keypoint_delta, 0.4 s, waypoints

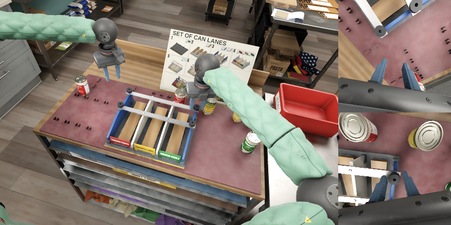R 164 643 605, 0 100 0, 100 0 8, 36. L -203 599 718, 0 100 0, -88 0 -48, 36. Camera 756, 5 75 66, 100 -7 0

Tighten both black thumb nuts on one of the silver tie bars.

R500500500 L564510472524500471480499529
